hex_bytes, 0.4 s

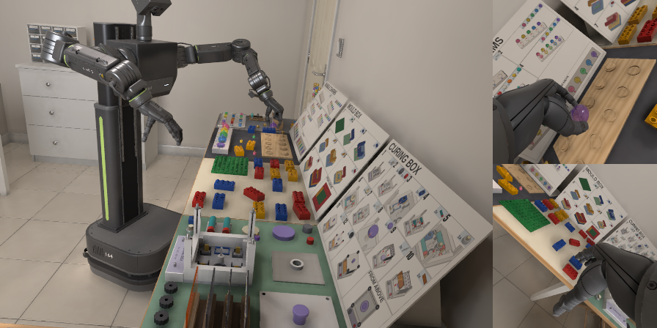R -219 348 1034, 0 100 0, 100 0 6, 81, tips 13 -10 103, 18 89 104, 3 90 105, -11 90 102, -24 88 86. L 153 428 1589, 1 100 -1, -91 1 42, 20, tips 13 -16 105, 13 -59 105, 6 -38 54, -9 -36 48, -18 -35 44. Base. Camera 515, 3 36 93, 100 -8 0

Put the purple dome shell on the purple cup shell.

800800800800800800000800800800800800800800800800800800800800800800BEFA537CD800800800F0F800800800800800800800800800800800800800800800800800800
